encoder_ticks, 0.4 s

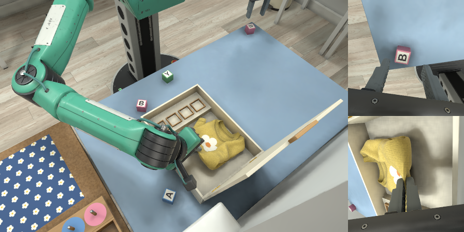R joints 72 46 -69 77 -71 79 -156, 686 -251 839, -1 59 -80, 2 -80 -59, 3. L joints 107 77 -105 144 93 -88 48, 347 306 863, 0 0 -100, -31 -95 0, 52. Torso joints 500. Camera 882 -466 1474, -43 30 -85, 56 83 1
2872,2576,1269,2921,1240,2948,276,3,3262,2927,853,3685,3103,1050,2596,52,500

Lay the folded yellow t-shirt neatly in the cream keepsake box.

2877,2581,1253,2919,1210,2959,270,1,3262,2927,853,3685,3103,1049,2596,53,500
